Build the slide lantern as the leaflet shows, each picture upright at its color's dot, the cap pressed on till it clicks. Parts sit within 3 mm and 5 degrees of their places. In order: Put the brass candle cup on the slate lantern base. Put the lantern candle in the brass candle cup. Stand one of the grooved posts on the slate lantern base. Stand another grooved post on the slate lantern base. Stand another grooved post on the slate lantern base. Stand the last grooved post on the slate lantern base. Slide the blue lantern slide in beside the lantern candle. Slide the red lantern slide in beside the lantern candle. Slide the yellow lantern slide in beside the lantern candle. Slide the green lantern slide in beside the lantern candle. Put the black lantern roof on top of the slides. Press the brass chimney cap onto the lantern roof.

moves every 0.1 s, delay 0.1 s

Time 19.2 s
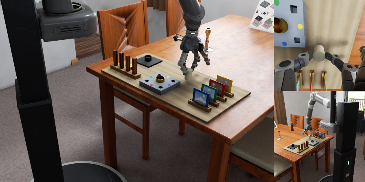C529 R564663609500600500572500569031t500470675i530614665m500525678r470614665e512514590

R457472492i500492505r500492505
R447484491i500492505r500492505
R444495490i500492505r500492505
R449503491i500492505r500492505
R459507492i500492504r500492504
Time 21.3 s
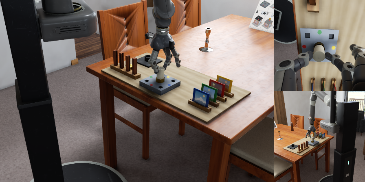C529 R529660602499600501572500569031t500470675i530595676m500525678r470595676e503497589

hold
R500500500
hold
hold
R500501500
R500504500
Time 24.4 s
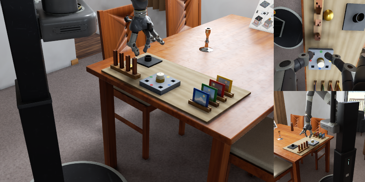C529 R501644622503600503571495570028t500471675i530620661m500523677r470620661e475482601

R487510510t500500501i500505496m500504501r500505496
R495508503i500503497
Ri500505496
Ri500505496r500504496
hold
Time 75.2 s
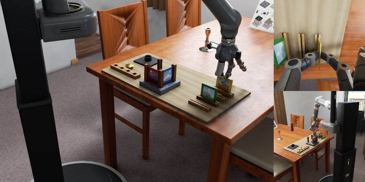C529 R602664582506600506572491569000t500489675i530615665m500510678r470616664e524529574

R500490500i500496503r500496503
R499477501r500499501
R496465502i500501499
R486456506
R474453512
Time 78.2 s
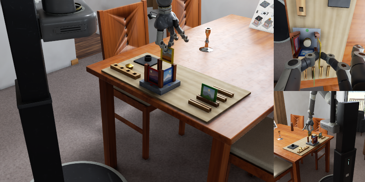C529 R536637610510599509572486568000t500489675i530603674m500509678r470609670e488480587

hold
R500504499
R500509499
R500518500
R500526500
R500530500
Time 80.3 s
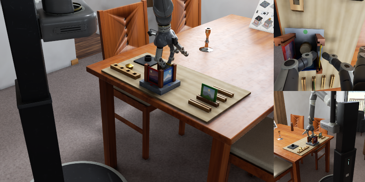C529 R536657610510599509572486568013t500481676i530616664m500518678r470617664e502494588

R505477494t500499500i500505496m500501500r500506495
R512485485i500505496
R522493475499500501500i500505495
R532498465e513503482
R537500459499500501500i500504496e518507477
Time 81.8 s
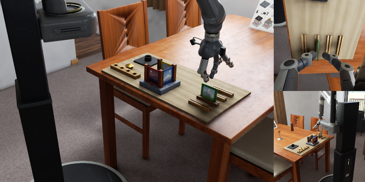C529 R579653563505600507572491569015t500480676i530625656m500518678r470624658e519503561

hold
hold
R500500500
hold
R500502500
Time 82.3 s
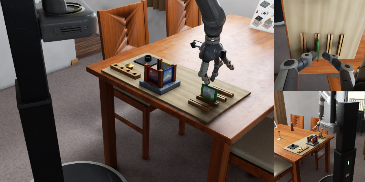C529 R580655562506600506572491569015t500480676i530625656m500518678r470624658e520505561

R501506498
R501512497t500505500m500495500
R501518499
R501518500m500495500
R500514500t500505500m500494500
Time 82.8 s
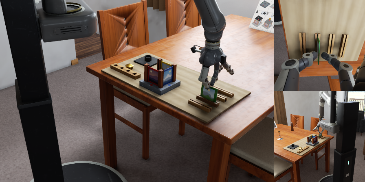C529 R580661562506600506572492569008t500483676i530625656m500515678r470624658e522509560

R499508500t500505500m500494500
Rm500494500
Rt500505500
Rt500503499i500498502m500493497r500500499
Rt500507496i500494505m500487493r500497503
R500498500t500510494i500493506m500481490r500493506
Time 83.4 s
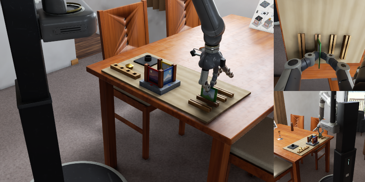C529 R580664562506600506572491569000t500488676i530625657m500510679r470623658e523512560

R500495500i500492506m500483491r500492506
R500485500t500511495i500492506m500483492r500491507
R499473500i500492506r500492506
R494462505500496500500i500492505r500492505
R485456513500489501500i500492505r500496503
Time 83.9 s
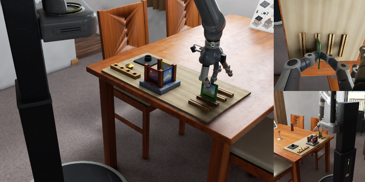C529 R580657562507600506572491569000t500488675i530614666m500508678r470612667e521506560

R475455522500481501500i500492505
R465457531500473500500i500492505r500497502
R459466535500468500500i500492505r500499500
R456478537500466501500i500493504e476474508
R456489538499466502500e482482511
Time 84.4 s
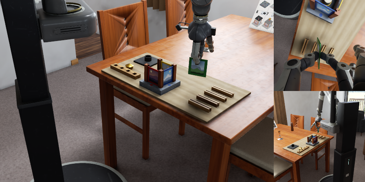C529 R564635574505600508538490592000t500488675i530602673m500508678r470605672e506484560

R456497539499466501500e486488510
R456500539500466501500e488492510
R456500538500466501500
R456500538500466501500
R457500537500467501500
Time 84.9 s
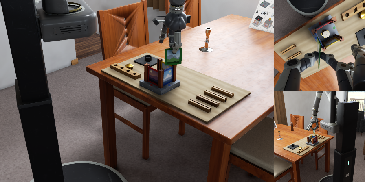C529 R539632595498600508473492596000t500488675i530598675m500508678r470602674e497477566

R463500532500472501500
R471500524500478500500
R482502515501486500500
R492504507501494501500
R498505501
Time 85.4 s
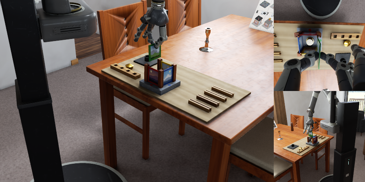C529 R521632610495600506432492573000t500488675i530598675m500508678r470602674e493476572

hold
R500500500
hold
hold
R501500500501500500500
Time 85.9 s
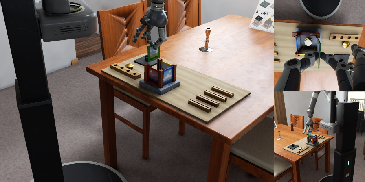C529 R520633610494600506431491572000t500488675i530598675m500508678r470602674e494477572

R500501500502500501500
R500502499502500502500
R501503499502501502500
R500504499
R499505500
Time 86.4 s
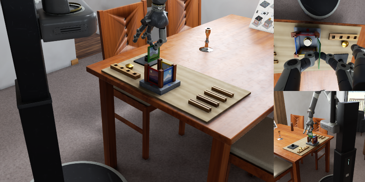C529 R520635610491599509432487572000t500488675i530598675m500508678r470602674e497478570

R499504500
R501503500
hold
R500500500
hold
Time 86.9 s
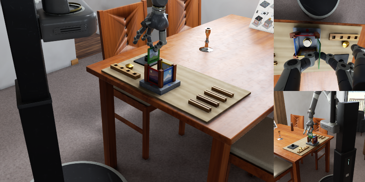C529 R520636610491599509432487572000t500488675i530598675m500508678r470602674e498479570

hold
R500504500
R500509500
R500518500
R500526500
R500531500
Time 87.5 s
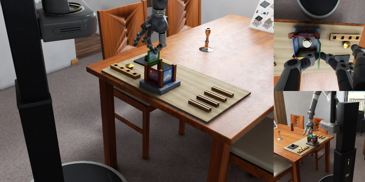C529 R520641610491599509432487572000t500488675i530598675m500508678r470602674e500482572

R500531500
R500527499
R499522499t500508497i500499500m500487495r500505497
R500513500t500503499m500496498r500502499
R500506500t500499500i500501500m500501500r500501500
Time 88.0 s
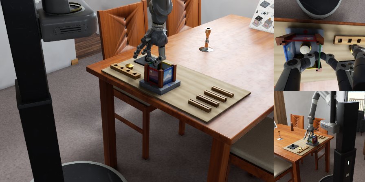C529 R520657610491599509432487572000t500488675i530597676m500508678r470602674e508495576

Rt500498500i500501500m500502500r500499500
Rt500496500m500503500
Rt500495500m500504500r500498501
Rt500493500i500513492m500507500r500510494
Rt500496500i500519488r500516489
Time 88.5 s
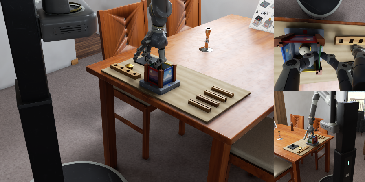C529 R520658610491599510432487572004t500484675i530598675m500512678r470601674e509496577

Ri500520487m500504500r500518488
R500498500i500514490r500513490
R500494500i500509492r500510492
R500486500i500506495
R500474501i500504496r500504496
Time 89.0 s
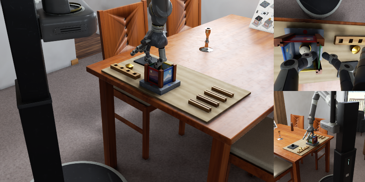C529 R520657610491599510432487572014t500481675i530621661m500518678r470620661e509495577

R499470508500502500500t500492501m500508500e481476501
R498475521499507499500t500483501i500504496m500516500r500502498e478482515
R497485536498512499500t500481500i500505496m500518500r500505496e477492529
R498494549497517499500r500505496
R497498558497519499500i500504496r500503497
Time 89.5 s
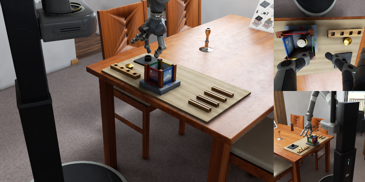C529 R519644619494599509440489579038t500469676i530621660m500530678r470622660e498485581

R496500560497520498500i500501499
R496504559496520498500
R496510559497520499500r500503497
R496519559497520499500
R497531558497519499500
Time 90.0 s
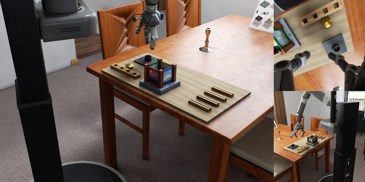C529 R517646651498600504475495597052t500461676i530625657m500537678r470622660e483494607

R497538550498516499500
R498539535499512499500
R500531520500507499500
R500519507
R501509501
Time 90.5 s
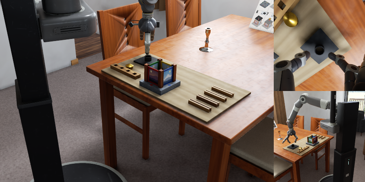C529 R514664675500600499502501600052t500461676i530625657m500537678r470622659e475519626

R501503499501500500500
hold
hold
hold
R502503499
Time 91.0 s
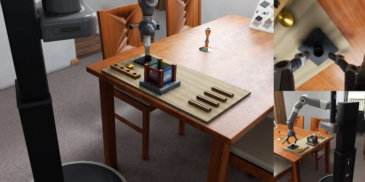C529 R515667675500600500502500600052t500461676i530625657m500537678r470622659e476521626

R503507498t500504500m500495500r500503497
R503514498
R502520499t500505500m500495500e499517505
R501517499t500504500m500495500r500503497e499514504
R500511500t500504500m500495500e501508501
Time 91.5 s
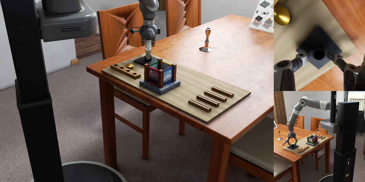C529 R516674675499600500502500600044t500464676i530625657m500532678r470622660e476526627

Rt500504500m500495500e500504501
Rt500504500m500495500
Rt500504500m500499500
R500500500t500502500i500499501m500496499r500503497
R500499500t500507498i500496504m500488496r500501499
R500496500t500511497i500493506m500480493r500497503
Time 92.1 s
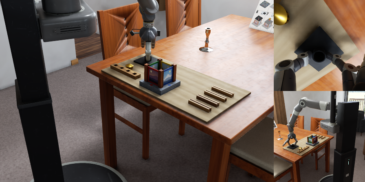C529 R516675675500600500502500600036t500469676i530625657m500528679r470621660e476529628

R500490499t500513496i500492507m500479492r500493505
R501477495500503500500t500514496i500490508m500479493r500492506
R502464488500507500500i500492506r500492506
R504455473500517500500i500493505r500492505
R506453458499526500500r500493505
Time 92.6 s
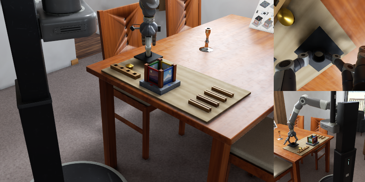C529 R516666672500600500507500600033t500469676i530613667m500525678r470613667e475519626

R508455447499533500500
R508461442500536501500i500498501r500496502
R508473440499537501500i500497502r500500499
R509486439499538501500
R509495440499538501500i500496502r500497501
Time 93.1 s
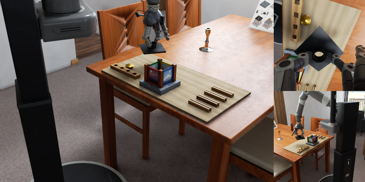C529 R521644644501600501564499577033t500469676i530608670m500526678r470604673e473494613

R510499441499537501500i500498501r500493504e508491487
R509500441499537500500e509493488
R508500443499535500500i500497501r500493503e512494486
R507500453500529500500e511496487
R505500466500521500500e508498491
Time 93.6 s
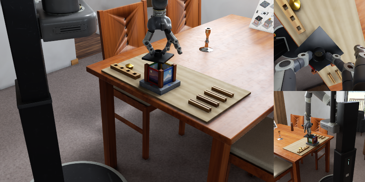C529 R527643611500600500599500516033t500469676i530604672m500526678r470598675e479487604

R503502481499511500500i500495502r500498501e506501496
R500505494499504500500
R500504500i500494502m500480493
R500501500
hold
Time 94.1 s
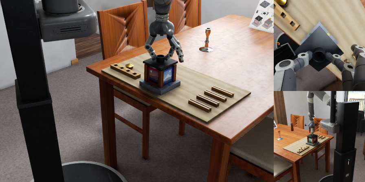C529 R529645602500600500600500494033t500469676i530597675m500526678r470594676e483488602

hold
R500500501
R501502501499499500500
R501503500
R500503500
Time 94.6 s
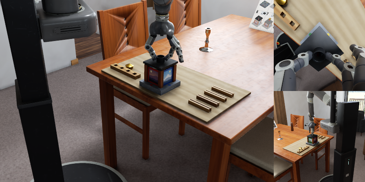C529 R529645602501600499600499495033t500469676i530594676m500526678r470594677e483489603

R499504500
R499505500
R500505500
R501503500
hold
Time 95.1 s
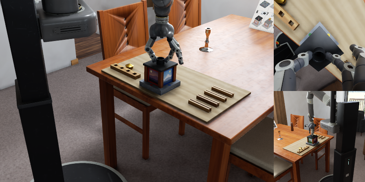C529 R529648602500600499600500495033t500469676i530594676m500526678r470594677e484490603

R500500499
hold
R500500500
Rt500510497m500485495
Rt500503499m500495499
R500500500499500499500t500499500m500501500
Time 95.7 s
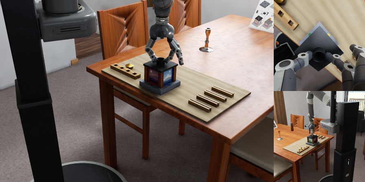C529 R529648602500600499600500495033t500469676i530594676m500526678r470594677e484491603

Rt500498500m500502500
Rt500497500m500503500
Rt500496500m500504500
Rt500493500i500513493m500507500r500515492
Rt500495500i500517491r500520489
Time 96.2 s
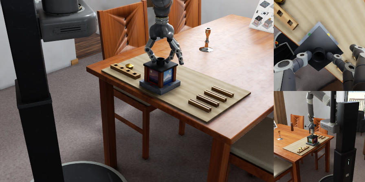C529 R529648602501600498600499495041t500466676i530595676m500530678r470594676e484491604

Rt500498500i500522488r500524485
R500498500i500515491r500516489
R500494500i500512491r500511491
R499486500500499500500i500507494r500507494
R498474501500497500500i500505496
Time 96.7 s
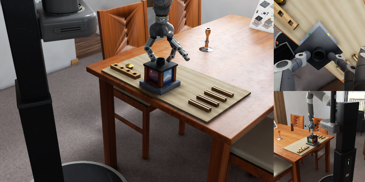C529 R529645602501600498600499496049t500462676i530618663m500535678r470622659e482488603

R495471506500492500500t500496500i500505496m500504500
R490477514500483500500i500504496
R484487521500474500500i500503497m500504500
R480495526500467500500i500503497
R478499528500463500500i500505496
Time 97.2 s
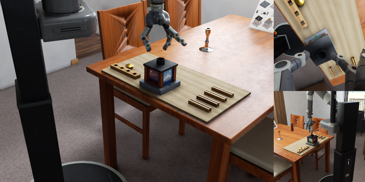C529 R523635609502600499596498528056t500459676i530621660m500539678r470624657e474480600

R477500529500462500500
R477500530500462500500i500503497
R476500530501463500500e493498502
R477505529501463500500e497502504
R478514529501463500500e504509508
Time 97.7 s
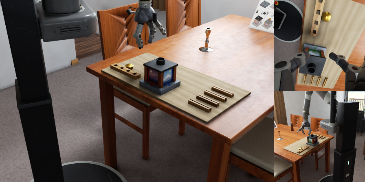C529 R510635625503600502552497585057t500459676i530625657m500539678r470624657e470478600

R478525529501463501500
R478535529501463501500
R478541529501463500500
R477544529501463500500
R479543526501467501500
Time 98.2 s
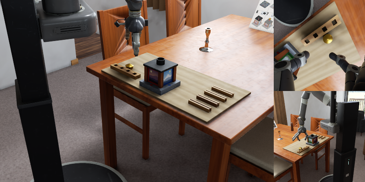C529 R496653641500600503481497598057t500459676i530625657m500539678r470624657e474489609

R483539520501474501500
R489531513502483500500
R495518506502492500500
R499508502501498500500
hold
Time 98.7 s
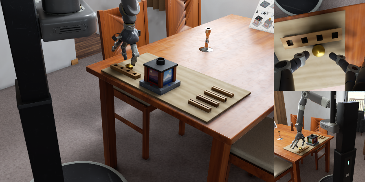C529 R490670649498600503447496585057t500459676i530625657m500539678r470624657e478507619

hold
hold
R500503499500500500500
R501508499
R501515500
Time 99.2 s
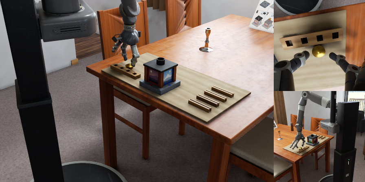C529 R490671649498600504447496585057t500459676i530625657m500539678r470624657e479508619

R500520500t500504500m500496500
R499516499t500505500m500495500
R500510500m500495500
R500504500t500505500m500495500
Rt500505500m500495500
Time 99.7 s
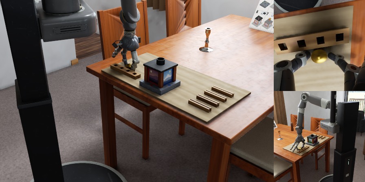C529 R490679649498600503447496585049t500463676i530625657m500535678r470624657e480514621

Rm500495500
Rt500504500m500495500
Rt500504500m500495500
Rt500504500m500495500
Rt500503499i500499501m500494498
Rt500513496i500494505m500479492r500495504
